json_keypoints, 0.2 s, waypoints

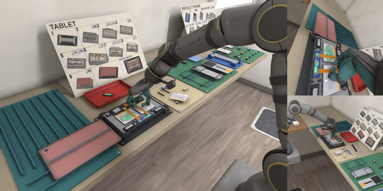R 506 -9 890, -4 -5 -100, 62 78 -7, 6, tips 15 26 91, 15 52 92, 6 37 63. Base. Camera 127 355 1303, 58 -58 -57, -69 -72 4
{"arm": {"points": [511.6, -2.8, 1009.8, 498.2, -19.2, 891.0, 514.3, 1.0, 889.2], "thumb": [14.9, 26.0, 90.5], "index": [15.1, 52.3, 91.7], "middle": [5.5, 36.6, 62.8]}, "base": [0.0, 0.0, 0.000]}

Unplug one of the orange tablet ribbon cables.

{"arm": {"points": [528.6, 16.2, 1010.1, 522.7, 0.5, 890.5, 531.3, 24.7, 889.7], "thumb": [14.9, 25.8, 90.6], "index": [15.1, 52.4, 91.8], "middle": [5.5, 36.6, 62.9]}, "base": [0.0, -0.7, -0.001]}
